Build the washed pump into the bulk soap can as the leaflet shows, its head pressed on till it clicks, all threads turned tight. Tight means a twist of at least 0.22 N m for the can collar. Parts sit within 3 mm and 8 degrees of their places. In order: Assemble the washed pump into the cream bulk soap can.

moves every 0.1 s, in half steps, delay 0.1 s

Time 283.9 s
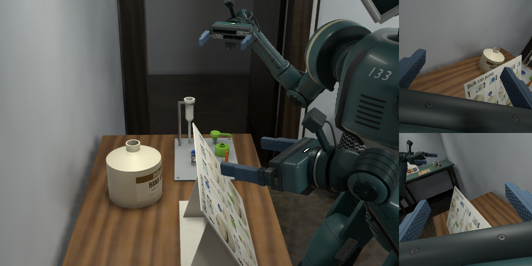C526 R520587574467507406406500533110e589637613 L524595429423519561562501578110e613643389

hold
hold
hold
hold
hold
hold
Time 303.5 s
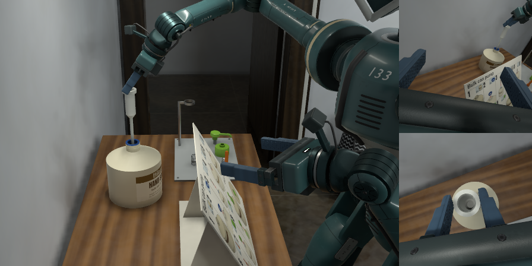C526 R454619564442582505509500600038e544560606 L524595429423519561562501578110e613643389

R503582500e484514490
R503560500e487504488
R500544500e488498486
R500538500e487496485
R501540502e487500485
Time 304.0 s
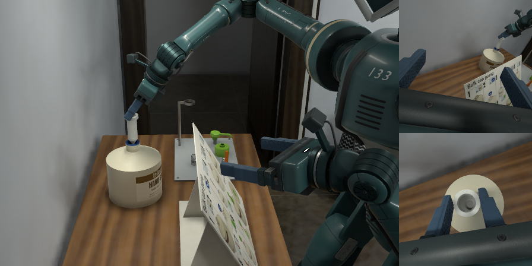C526 R454638564442581505509500600038e540563604 L524595429423519561562501578110e613643389

R501542502
R501544502e485508486
R500544500e483500480
R500542500
R500536500
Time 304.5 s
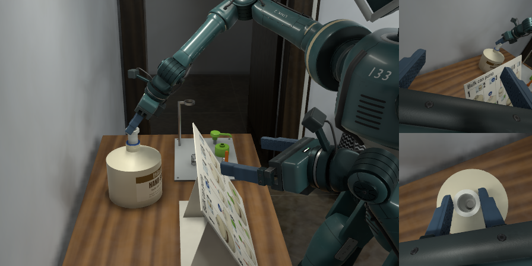C526 R454649565442581505509501600038e537564600 L524595429423519561562501578110e613643389

R501530502
R503522500
R502510499
R500504500
hold
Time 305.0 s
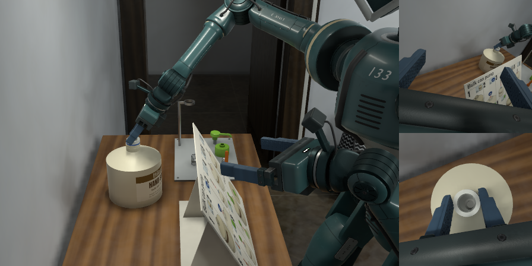C526 R454656564442581505509501600038e534567598 L524595429423519561562501578110e613643390

hold
R500500500502500499512
hold
hold
R500500500
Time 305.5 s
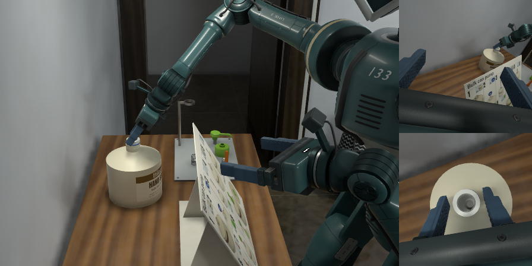C526 R454656565443582506509500600050e534567598 L524595429423519561562501578110e613643390

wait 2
R501484504
R503468513
R512468532499510498500
R525482550499520498500
R542498564500530497500
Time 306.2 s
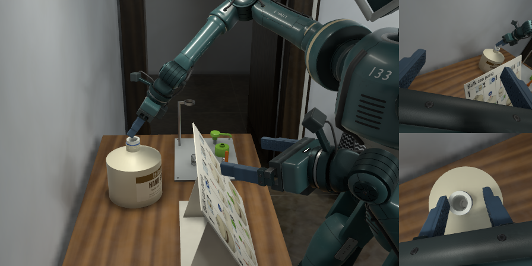C526 R456651569443582508514500599050e537564600 L524595429423519561562501578110e613643390

R560512570499536496480
R571522568499538496500
R579528561499538496500
R582530553500538494500
R587532549500540494500
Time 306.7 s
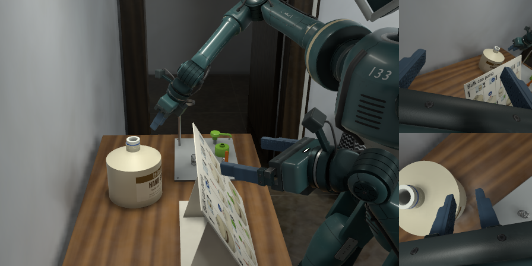C526 R475656588453584526548500588030e549568614 L524595429423519561562501578110e613643390

R586534545499540496500
R588534541497540497500
R589534537496538495500
R591536535498538494500
R588538532499538496500
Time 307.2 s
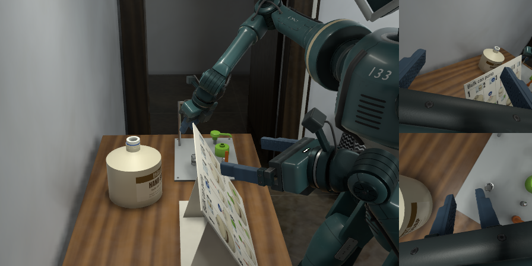C526 R499665599467587538576500565030e562579624 L524595429423519561562501578110e613643390

R587538528497538497500
R587542525497538497500e590612528
R587546525497538497500e585598514
R579550527497536497500e566564504
R566552522496534498500e551540501
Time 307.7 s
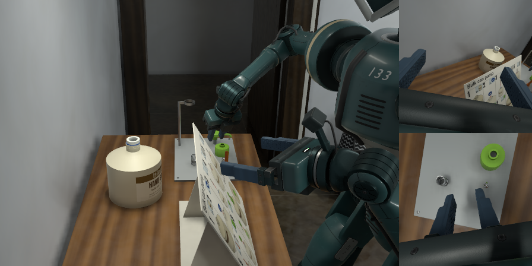C526 R519675605482588543592500538030e579600629 L524595429423519561562501578110e613643389

R545546519499524498500
R522536513
R507520508500504500500
hold
R500500500500500500500
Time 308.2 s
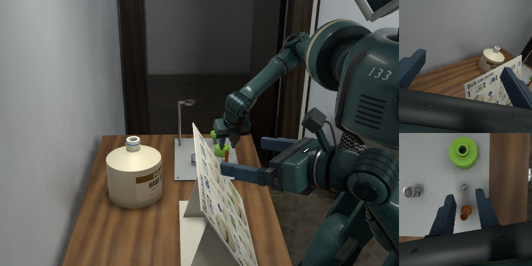C526 R527685609489589544597500524030e586606629 L524595429423519561562501578110e613643390

hold
R499502498
R497512505
R492526512
R492538518
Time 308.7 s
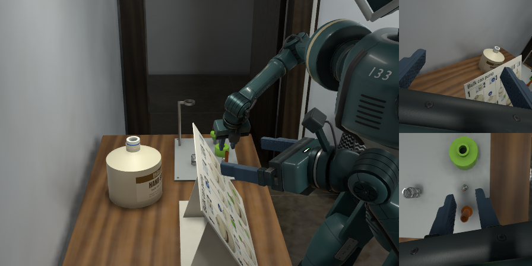C526 R527687610489589544597500524030e586607628 L524595429423519561562501578110e613643390

R490544519
R493540516
R495530512e499514496
R495522510
R495518510
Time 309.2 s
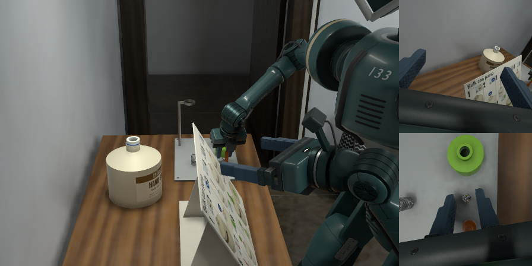C526 R525696614489589544597499524030e586611627 L524595429423519561562501578110e613643390

R500512506
hold
R500500500
hold
R500502500500500500479
hold
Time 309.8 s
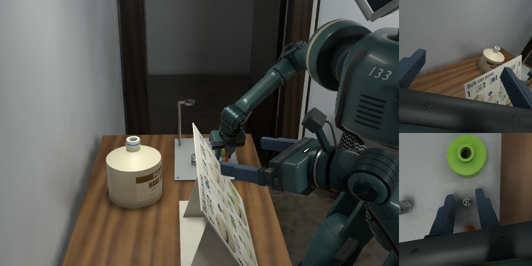C526 R524698615489589544597500525028e586613627 L524595429423519561562501578110e613643390

R500500500
hold
hold
hold
R497480500
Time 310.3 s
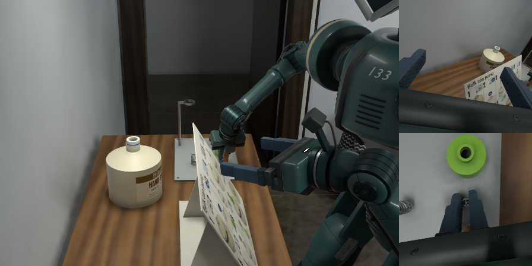C526 R524698615489589544597500525012e586613627 L524595429423519561562501578110e613643390

R493462498500498500500
R480446489500490500500
R465442477500480500500
R447438466500470500500
R437438457500464500500
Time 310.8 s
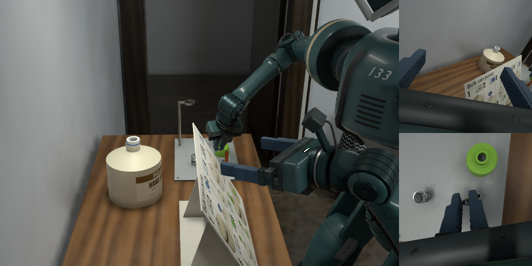C526 R519686611484589543594500534012e582605628 L524595429423519561562501578110e613643390

R429442451500460500500
R424446449500460500500
R422450449497460500500
R423454447497460500500
R422456446498460501500
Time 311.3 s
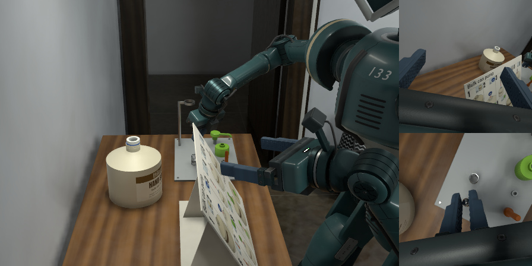C526 R500671599471589534576499565012e575607626 L524595429423519561562501578110e613643390

R421456444501460502500
R421456444501460502500
R419458443498460501500
R419462443498460501500
R419464443500460503500
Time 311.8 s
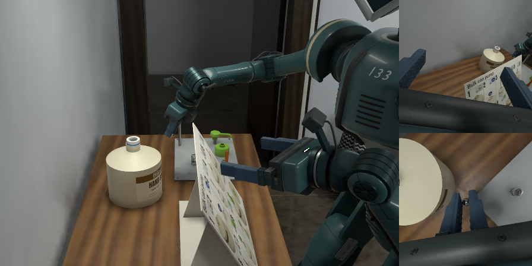C526 R479660584461589522548500588012e563619617 L524595429423519561562501578110e613643390

R421466441501460502500
R422468443500462500500
R425476446498464501500
R434486451498468501500
R454500465500480503500
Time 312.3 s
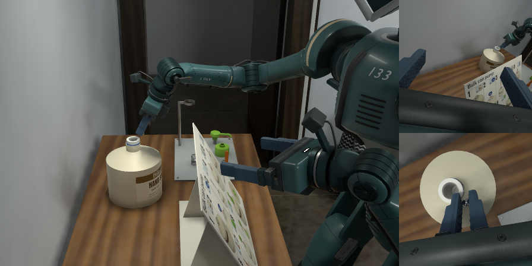C526 R457652568456589506513500599012e545623602 L524595429423519561562501578110e613643390

R473510481501492502500
R488512492
R496504498498498501500
hold
hold
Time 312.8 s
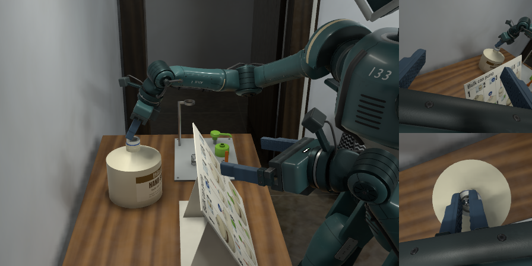C526 R454654566455589504508500600012e542623599 L524595429423519561562501578110e613643390

R500500500500502500512
hold
hold
hold
hold
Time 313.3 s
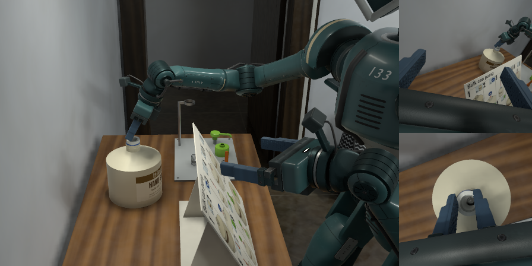C526 R454654566455589504509500600024e542623599 L524595429423519561562501578110e613643390

hold
R505486503
R513474510
R532474525500502500500
R554488541501504502500
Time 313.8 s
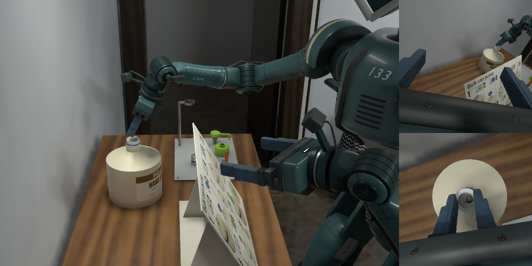C526 R457650568454589505509500600024e545622602 L524595429423519561562501578110e613643390

R570506554500506503500
R578522560500508503514
R579534561500508503500
R579538561500508503500
R575540560500508503500
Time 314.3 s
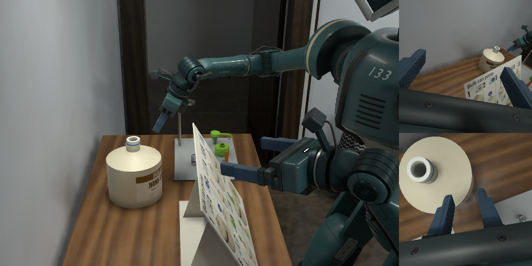C526 R475654582452587508515500599038e561615618 L524595429423519561562501578110e613643390

R572542557500508503500
R572548557500508503500e517324523 Le500502500
R574550555500506503500e499342498
R575550560500508503500
R572554557501508502500
